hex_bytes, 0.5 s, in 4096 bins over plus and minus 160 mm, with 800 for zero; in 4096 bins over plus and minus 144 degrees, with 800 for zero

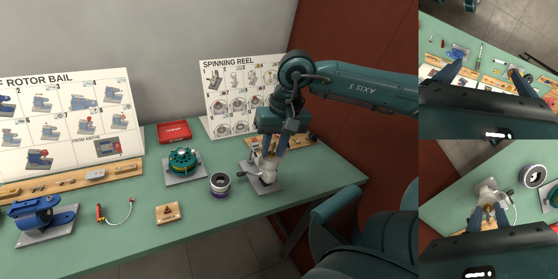R 165 313 348, 0 100 0, -100 0 -2, 28. L -489 88 43, 0 100 0, -88 0 -48, 110. Base. Head -29 38. Camera 442, 0 62 79, 100 0 0

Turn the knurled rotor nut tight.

8067F87FA80080058CBE1800800800800800800000800800800800800
